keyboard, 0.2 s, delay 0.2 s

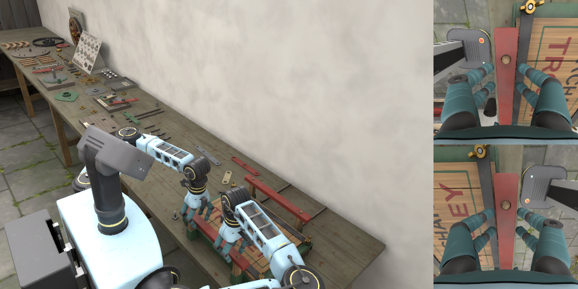R 74 844 707, 0 100 1, -77 0 -64, 35, tips 18 -26 131, 19 26 131, -19 26 131, -19 -25 130. L -43 842 846, 0 100 1, 77 -1 64, 38, tips 18 28 131, 19 -27 131, -19 -27 131, -19 27 131. Base. Camera 1797, 2 53 85, 100 -3 0

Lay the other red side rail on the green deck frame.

R> r7 z2 L> r6
